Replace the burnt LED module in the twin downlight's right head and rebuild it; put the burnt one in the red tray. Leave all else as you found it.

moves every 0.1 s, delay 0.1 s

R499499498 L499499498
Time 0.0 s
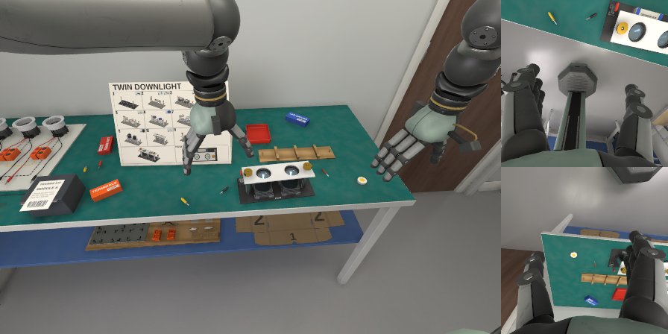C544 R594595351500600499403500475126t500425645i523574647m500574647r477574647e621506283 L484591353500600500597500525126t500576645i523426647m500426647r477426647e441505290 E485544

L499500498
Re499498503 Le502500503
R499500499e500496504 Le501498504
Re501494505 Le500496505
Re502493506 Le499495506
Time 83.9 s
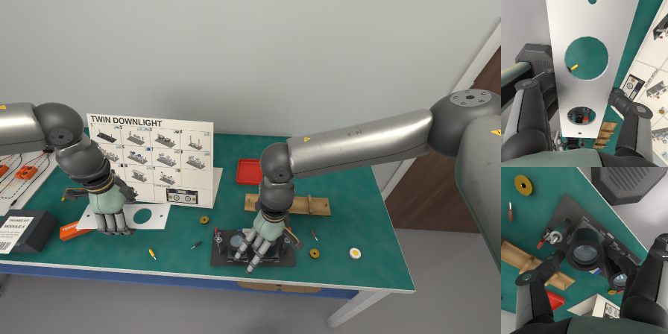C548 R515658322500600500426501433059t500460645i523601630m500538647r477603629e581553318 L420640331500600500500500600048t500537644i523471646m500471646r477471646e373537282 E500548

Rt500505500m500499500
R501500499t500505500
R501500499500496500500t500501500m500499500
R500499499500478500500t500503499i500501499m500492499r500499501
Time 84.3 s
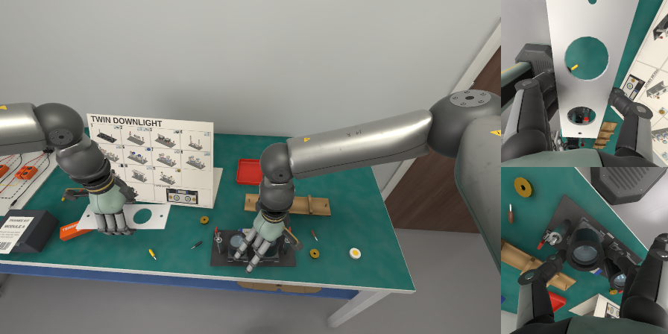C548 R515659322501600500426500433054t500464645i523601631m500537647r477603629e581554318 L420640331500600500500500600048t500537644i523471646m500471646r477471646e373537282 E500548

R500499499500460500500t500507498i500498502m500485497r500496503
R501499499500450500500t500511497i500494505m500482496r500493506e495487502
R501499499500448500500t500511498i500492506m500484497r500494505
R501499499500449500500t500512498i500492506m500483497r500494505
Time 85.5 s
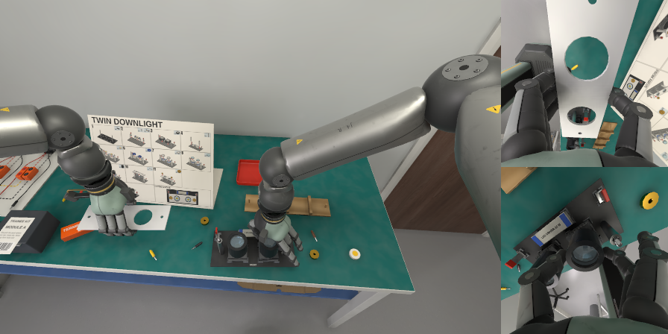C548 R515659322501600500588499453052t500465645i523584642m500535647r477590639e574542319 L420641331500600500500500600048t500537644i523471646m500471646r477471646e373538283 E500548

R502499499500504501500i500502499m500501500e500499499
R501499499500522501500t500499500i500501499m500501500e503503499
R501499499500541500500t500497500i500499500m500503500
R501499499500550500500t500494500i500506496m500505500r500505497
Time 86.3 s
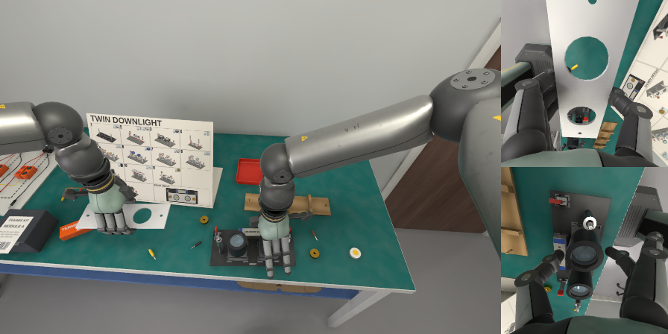C548 R515658322500600500510500401064t500458645i523595636m500540647r477595636e577546318 L420639331500600500500500600048t500537644i523471646m500471646r477471646e373537282 E500548

R501500499500551500500i500507494r500506495
R501499499501551500500i500506495e502510500
R501499499501548500500t500502500m500498500
R501499498500531500500t500505500m500495500
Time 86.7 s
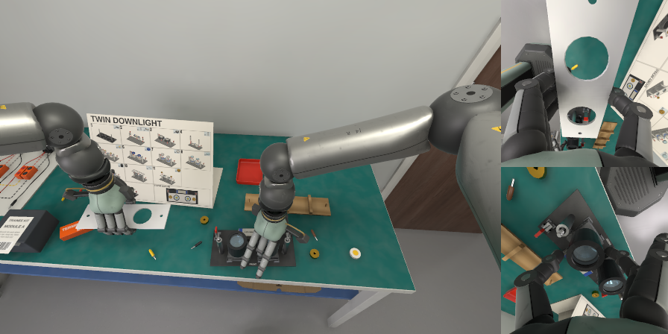C548 R515658322500600500447500415065t500458645i523600631m500540647r477602630e580552318 L420640331500600500500500600048t500537644i523471646m500471646r477471646e373537282 E500548

hold
R500499499500502500500t500505500m500495500
Rt500505500m500495500
Rt500505500m500495500
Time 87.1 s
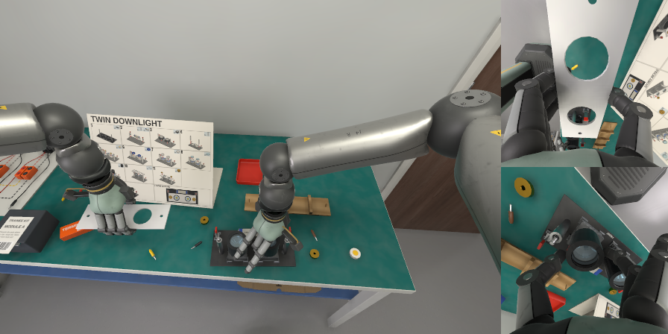C548 R515658322501600500425500433055t500462645i523602629m500536647r477603629e580554318 L420640331500600500500500600048t500537644i523471646m500471646r477471646e373537282 E500548

Rt500505500m500500499
Rt500503500m500494499
R501500499t500507498i500497503m500487497r500497503
R501500499500496500500t500510498i500493506m500481496r500493506
R501499499500478500500i500492506r500492506
R501499499500460500500t500511498i500493506m500481496r500493506
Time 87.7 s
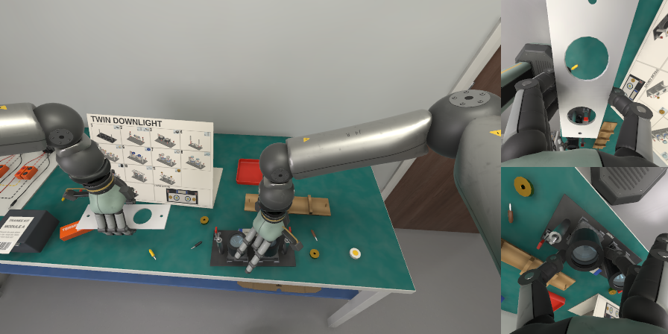C548 R515658322501600500427500431051t500465645i523600632m500534646r477600632e580554318 L420640331500600500500500600048t500537644i523471646m500471646r477471646e373537282 E500548

R501499499500450500500i500494505m500482496r500494505e495487502
R501499499500448500500i500493504r500493504
R501499499500449500500i500495503r500495503
R501499499500448500500
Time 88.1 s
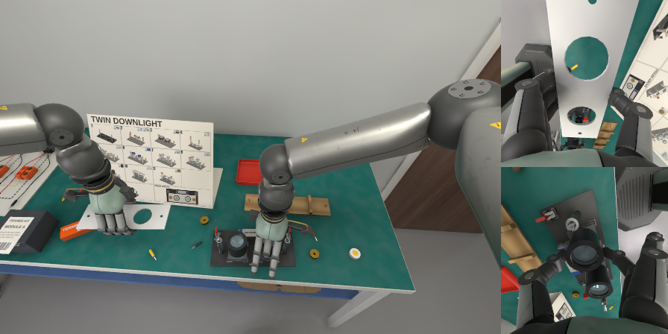C548 R515659322501600500485500401051t500465645i523591639m500533646r477591639e578549318 L420640331500600500500500600048t500537644i523471646m500471646r477471646e373538282 E500548

R501499499500449500500e492486501
R501499499500448500500
R501499499500448500500
R501498499500451500500
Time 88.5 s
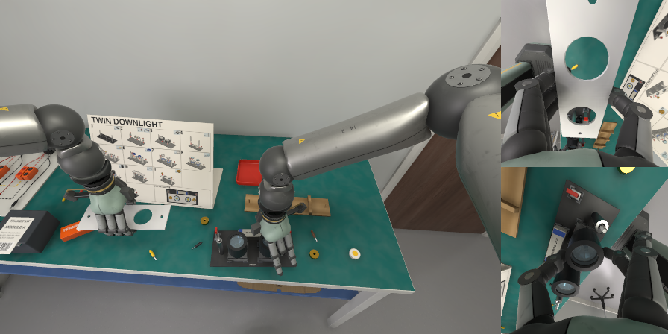C548 R515659322500600500558500418051t500465645i523584643m500534646r477584643e575544319 L420641331500600500500500600048t500537644i523471646m500471646r477471646e373538283 E500548

R501498500500470500500
R501498499500489500500
R501497499
R501497499
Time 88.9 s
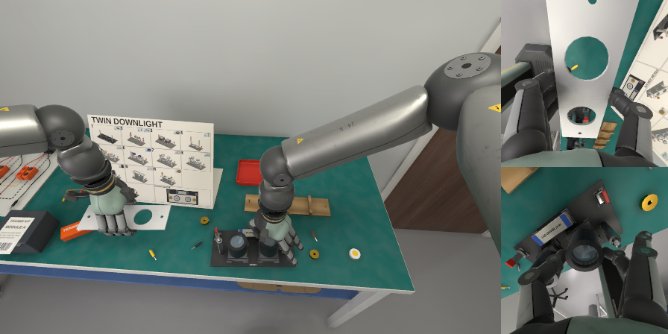C548 R515659322501600500589500454050t500465645i523584643m500533646r477584643e574541318 L420641331500600500500500600048t500537644i523471646m500471646r477471646e373538283 E500548

hold
hold
R501497499
R501495500
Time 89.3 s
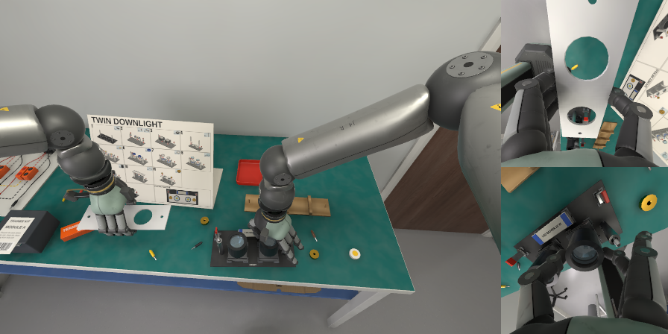C548 R515658322500600500589500454050t500465645i523584643m500533646r477584643e574541318 L420641331500600500500500600048t500537644i523471646m500471646r477471646e373538283 E500548

R501490500
R501485499
R501482499e501485497
R501480499
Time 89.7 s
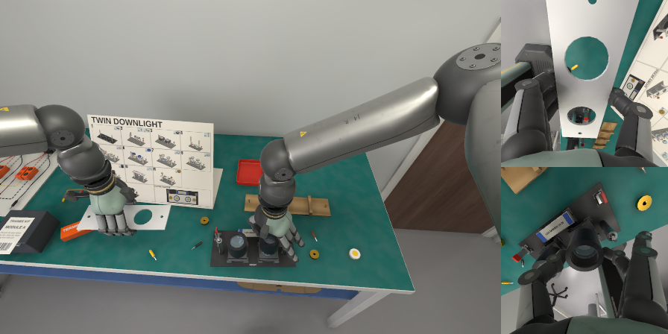C548 R515655322500600500589500454050t500465645i523584643m500533646r477584643e575538318 L420641331500600500500500600048t500537644i523471646m500471646r477471646e373538282 E500548

R501478499
R502476499500501500500
R507474502500502500500
R515471504499503500500
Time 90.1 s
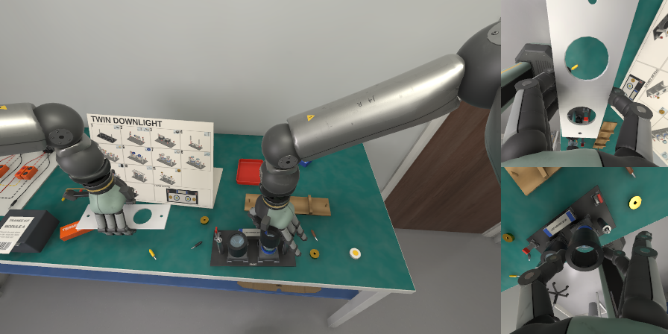C548 R516644323500600500588500453050t500465645i523584643m500533646r477584643e576530316 L420640331500600500500500600048t500537644i523471646m500471646r477471646e373537282 E500548

R528473510500504500500
R539481515500505500500
R547490517500507500500
R549496519500507500500e536498485
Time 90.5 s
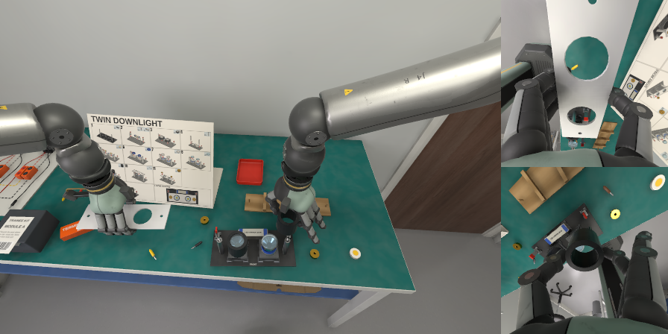C548 R526634327501600500585499448050t500465645i523584643m500533646r477584643e588524311 L420640331500600500500500600048t500537644i523471646m500471646r477471646e373537282 E500548

R551499519500507500500e533499484
R549499519500507500500e531503485
R549499519500507500500e533512485
R550499519500507500500e530513485
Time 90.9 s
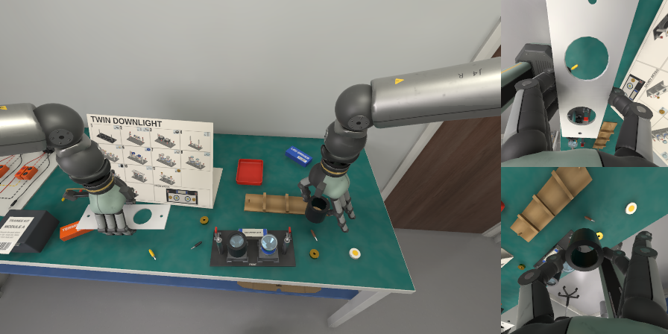C548 R549634337500600500579500438050t500465645i523584643m500533646r477584643e603524304 L420640331500600500500500600048t500537644i523471646m500471646r477471646e373538282 E500548

R550500518500507499500e524510486
R550500518501507499500e522513487
R549502518501507500500e519513488
R549505518500507500500e514511491
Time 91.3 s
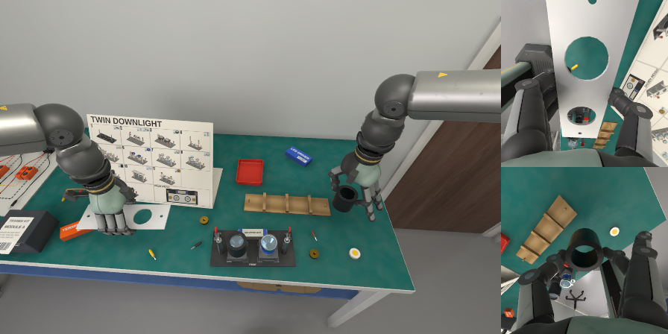C548 R568634344500600500573500431050t500465645i523584643m500533646r477584643e615529297 L420640331500600500500500600048t500537644i523471646m500471646r477471646e373538282 E500548

R542514516500506499500
R533525513500505499500e504521502
R522538508501503499500e502530505
R513546503501502500500e497530508
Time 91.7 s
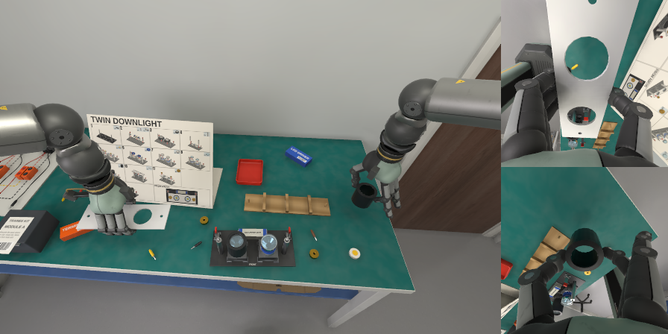C548 R587642353500600499566499424050t500465645i523584643m500533646r477584643e620536295 L420640331500600500500500600048t500537644i523471646m500471646r477471646e372537282 E500548

R506546500 Lt500491499i500506499m500507499r500505500
R501542499
R499533499
R499523499
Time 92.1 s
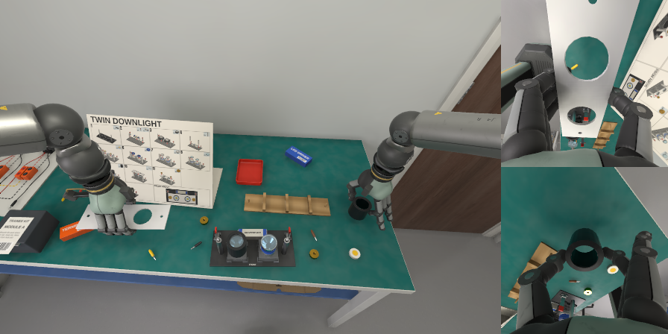C548 R589662353500600499565500424050t500465645i523584643m500533646r477584643e619547297 L420640331500600500500500600047t500537644i523472646m500472646r477471647e372537282 E500548

R500515499
R500510498
R500505498
hold
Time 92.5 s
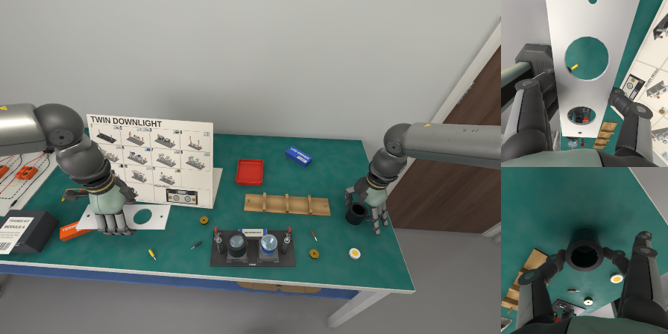C548 R589668353500600500565500424050t500465645i523584643m500533646r477584643e617552299 L420640331500600500500500600047t500537644i523472646m500472646r477471647e372537282 E500548

hold
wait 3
R500498500
hold
hold
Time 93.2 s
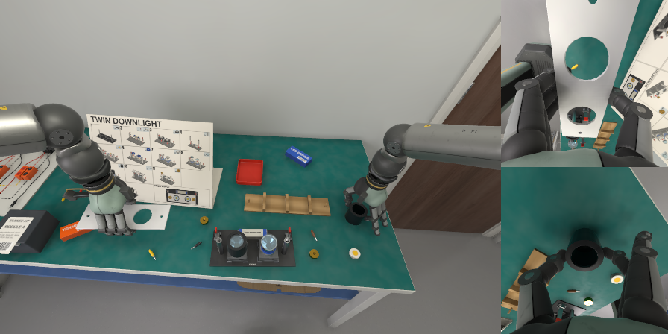C548 R589668353500600500565500424050t500465645i523584643m500533646r477584643e617552299 L420640331500600500500500600047t500537644i523472646m500472646r477471647e372537282 E500548

hold
Rt500506499i500503498m500491499r500503499
Rt500499500i500501500m500499500r500501500
Rm500501500
Rt500499500r500498501
Rm500501500
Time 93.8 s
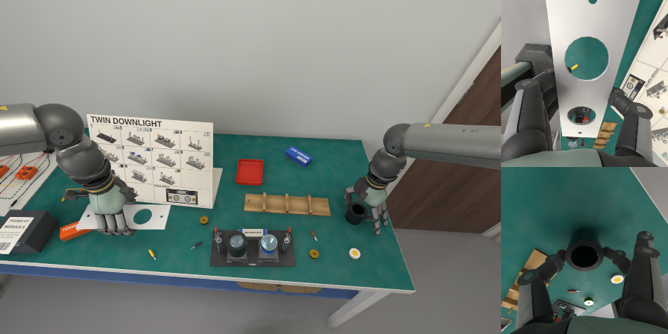C548 R589668353500600500565500424053t500464645i523583644m500535647r477585643e617552299 L420640331500600500500500600047t500537644i523472646m500472646r477471647e372537282 E500548

Rt500499500r500499500
Rt500495500i500504497m500504500r500504498
Rt500491500i500511493m500508500r500512492
Rt500493500i500511493m500506500r500515490
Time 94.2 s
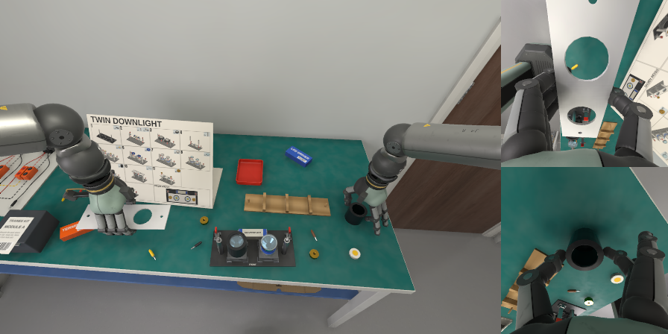C548 R589668353500600500565500424059t500461645i523586642m500538647r477586642e617552299 L420640331500600500500500600047t500537644i523472646m500472646r477471647e373537282 E500548

Ri500511492m500504500
Ri500507494r500507495
Ri500504497
Ri500504497r500504496
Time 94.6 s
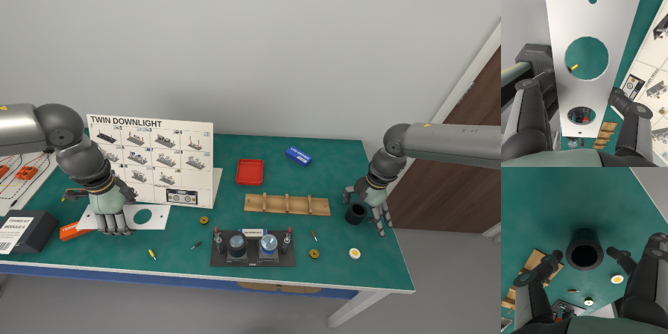C548 R589668353500600500565500424069t500456645i523596634m500543647r477597634e617552299 L420640331500600500500500600047t500537644i523472646m500472646r477471647e373537282 E500548

Rr500505495
R500495499i500504496
R500488499i500504497
R499479498
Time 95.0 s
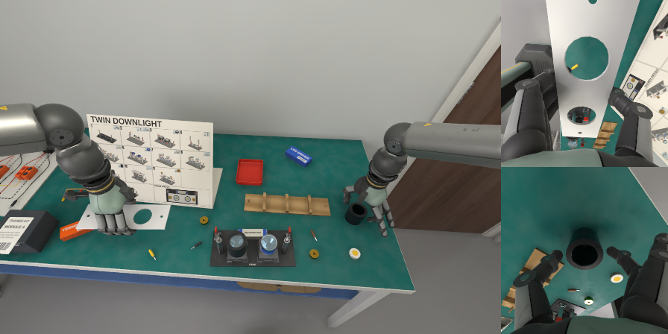C548 R589667353500600500565500424069t500456645i523600631m500543647r477601630e617552299 L420640331500600500500500600047t500537644i523472646m500472646r477471647e372537282 E500548

R499470497500501499500
R494463497500503500500t500503500m500497500
R485459494500505500500t500505500m500495500
R474463489500507500500e496481501
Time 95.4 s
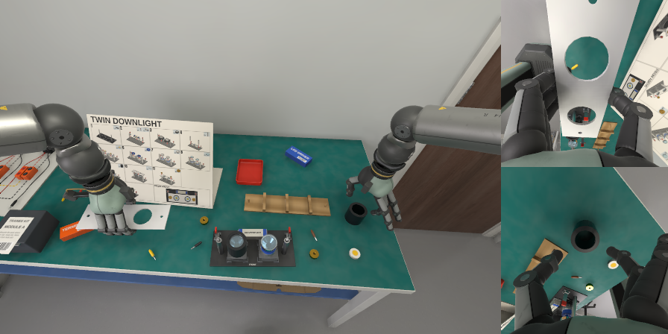C548 R587654353500600500562500422067t500457645i523602629m500542647r477602629e620546297 L420640331500600500500500600047t500537644i523472646m500472646r477471647e372537282 E500548

R463473484499509500500i500499500m500495500r500500501
R455485480499509500500t500501500i500501500m500499500r500501500
R450493479500510500500t500503500m500496500r500500501
R449498478500510501500t500501500m500500499
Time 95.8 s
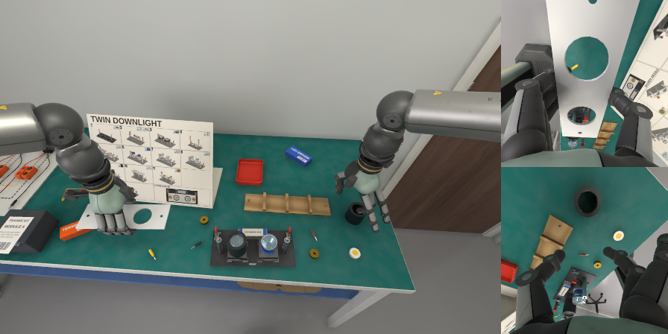C548 R571644346501600500552500415060t500460645i523602629m500537647r477603629e618540297 L420640331500600500500500600047t500537644i523472646m500472646r477471647e373537282 E500548

R449500478500510501500m500501500
R450500478500510500500e473502520
R450500478499511500500m500501500e469501521
R450500478499510501500
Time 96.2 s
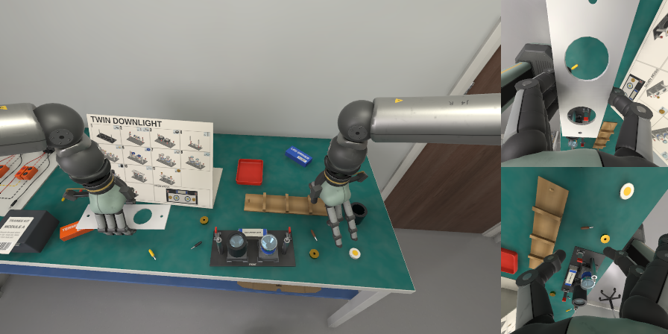C548 R549644336501600500538500408059t500461645i523603629m500538647r477602630e609541304 L420640331500600500500500600047t500537644i523472646m500472646r477471647e373538282 E500548

R449500477500510501500
R450500478500510500500
R452502478500509500500
R458505481500507500500
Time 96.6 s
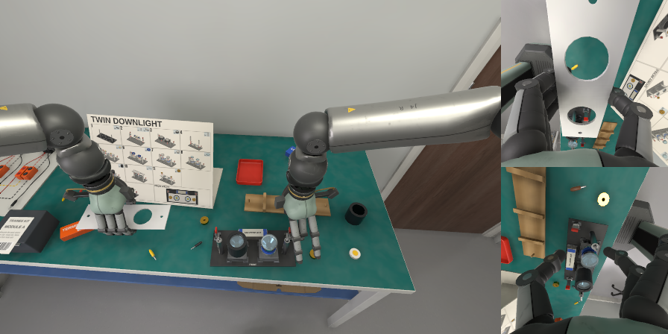C548 R527644327501600500524500403059t500461645i523603629m500538646r477602630e595543313 L420640331500600500500500600047t500537644i523472646m500472646r477471647e373538282 E500548

R468509486500505501500
R481512491500503501500e481507506
R493514495e490507503
R500511498
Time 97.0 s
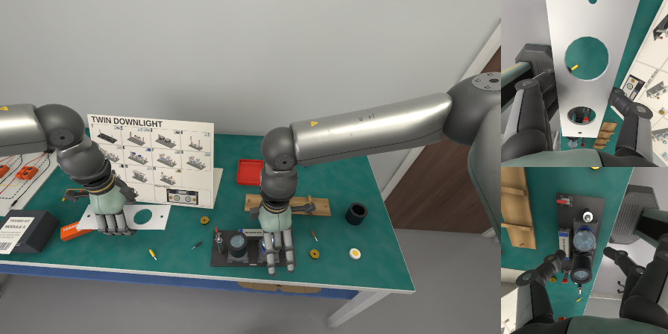C548 R515649322501600500518500402059t500461645i523603629m500538646r477602630e582547317 L420641331500600500500500600047t500537644i523472646m500472646r477471647e373538282 E500548

R501505499
hold
hold
Lm500506499r500506499
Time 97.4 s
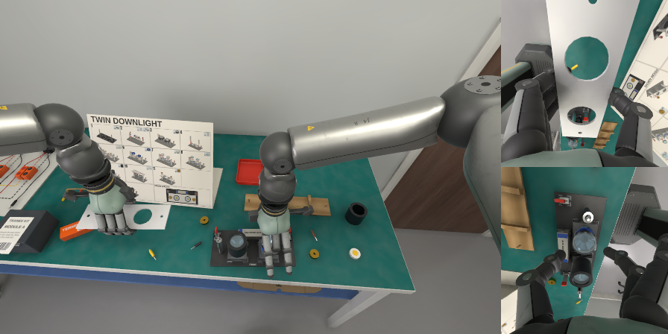C548 R515651322500600500518500402059t500461645i523603629m500538646r477602630e581548318 L420640331500600500500500600047t500537644i523472646m500472646r477471647e373537282 E500548

hold
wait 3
R502500499
hold
hold
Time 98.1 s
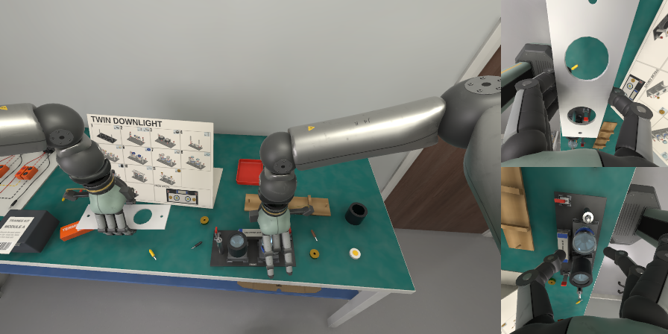C548 R515651322500600500518500402059t500461645i523603629m500538646r477602630e581548318 L420640331500600500500500600047t500537644i523472646m500472646r477471647e373537282 E500548

hold
R502505498
R502512498
R502520499
R502523500
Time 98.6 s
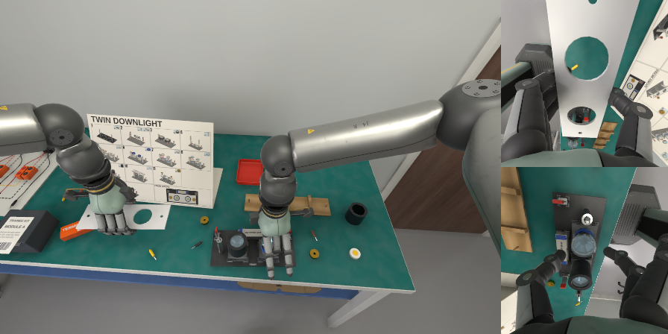C548 R515654322500600500518500402059t500461645i523603629m500538646r477602630e581550318 L420640331500600500500500600047t500537644i523472646m500472646r477471647e373537282 E500548

R501522499
R501519499
R501514499
R501509499
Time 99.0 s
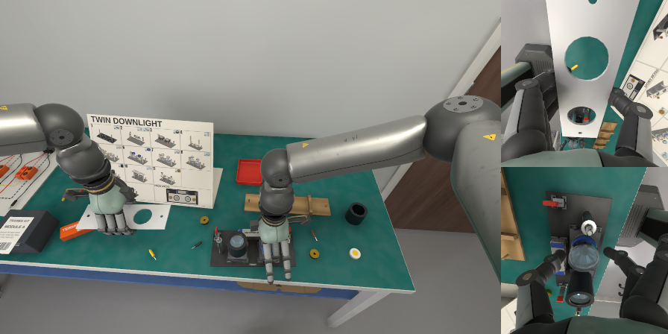C548 R516663322500600499518499402059t500461645i523603629m500538646r477602630e580556318 L420640331500600500500500600047t500537644i523472646m500472646r477471647e373537282 E500548

R501504499
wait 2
Rt500503500m500497500
Rt500505500m500495500
Rm500495500
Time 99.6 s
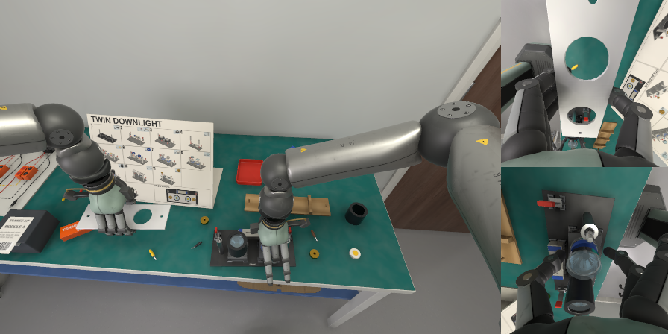C548 R515666322500600500518500402058t500461645i523603629m500537646r477602630e580558318 L420640331500600500500500600047t500537644i523472646m500472646r477471647e373537282 E500548

Rt500505500m500495500
Rt500505500m500495500
R501500499t500505500m500495500
Rt500505500m500495500
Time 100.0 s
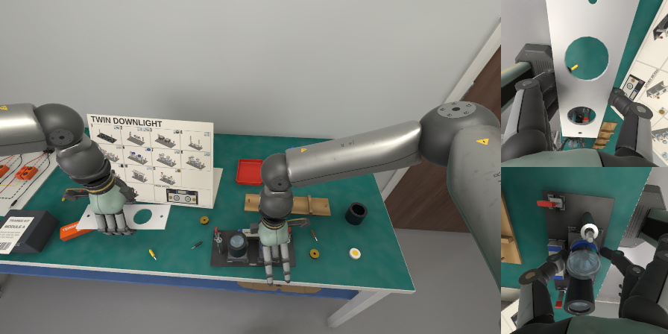C548 R515666322500600500518500402047t500467645i523603629m500531647r477602630e580558318 L420640331500600500500500600047t500537644i523472646m500472646r477471647e373537282 E500548

Rt500505500m500495500
Rt500502500m500495500
Rt500504499i500499502m500493498r500499501
Rt500509498i500496504m500486496r500495504
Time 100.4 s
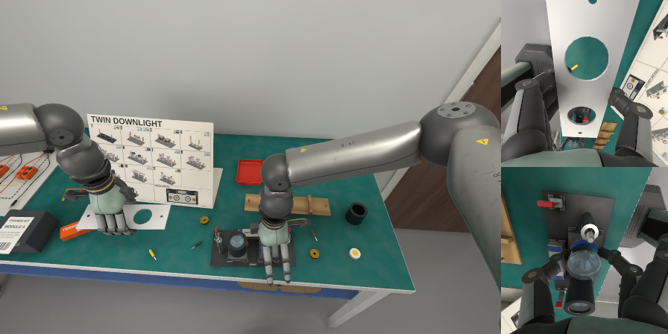C548 R515666322500600500518500402039t500470645i523603629m500527647r477602630e580558318 L420640331500600500500500600047t500537644i523472646m500472646r477471647e373537282 E500548

Rt500514496i500494505m500480493r500494505
Ri500492506m500481494r500494505
Rt500514496i500492506m500480494r500494505
Ri500495504r500493505
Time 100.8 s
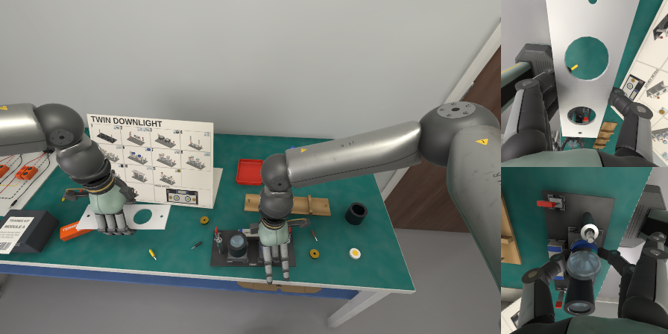C548 R515666322500600500518500402037t500471645i523593637m500526646r477596635e580558318 L420640331500600500500500600047t500537644i523472646m500472646r477471647e373537282 E500548

Rr500493505
hold
Ri500499500r500495503
hold
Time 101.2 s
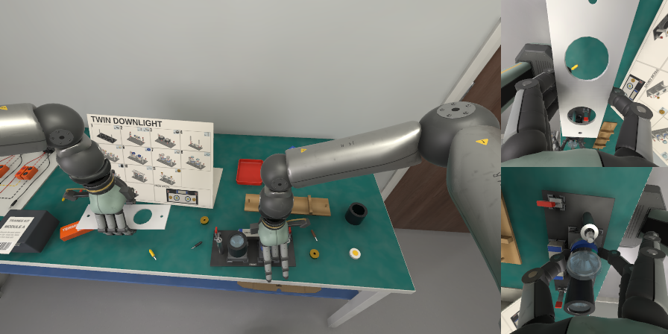C548 R515666322500600500518500402037t500471645i523590640m500526646r477589640e580558318 L420640331500600500500500600047t500537644i523472646m500472646r477471647e373537282 E500548

R501496499
R501490499i500495503r500497502
R501482499
R501476499
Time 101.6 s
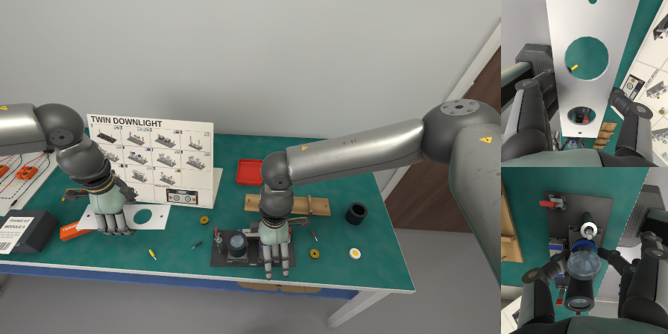C548 R516663322500600500518500402037t500471645i523586642m500526646r477585642e580557318 L420640331500600500500500600047t500537644i523472646m500472646r477471647e373537282 E500548

R500472499i500497501r500500499
R500469499
R503471499i500498501r500499500e505478499
R510476500i500497501r500496502e510481497
